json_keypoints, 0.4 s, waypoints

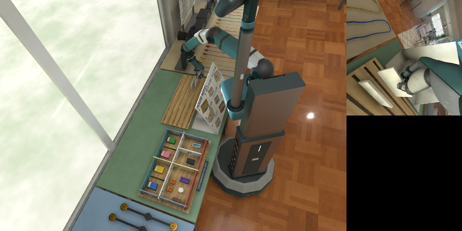R 459 278 899, -29 22 -93, -48 -87 -5, 0, tips 16 38 124, 22 54 125, 4 54 125. Base. Camera -773 487 2203, 58 2 -82, -14 -98 -12
{"arm": {"points": [493.9, 252.4, 1011.2, 464.2, 287.3, 899.8, 454.3, 269.4, 898.7], "thumb": [15.8, 38.5, 123.9], "index": [22.3, 53.6, 125.3], "middle": [3.5, 54.3, 124.9]}, "base": [0.0, 0.0, 0.000]}

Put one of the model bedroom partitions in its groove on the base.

{"arm": {"points": [503.8, 249.0, 1057.4, 465.8, 296.2, 953.4, 459.6, 277.6, 949.1], "thumb": [18.4, 59.2, 115.5], "index": [20.4, 41.2, 120.1], "middle": [4.1, 47.8, 121.6]}, "base": [-0.1, 0.0, 0.000]}
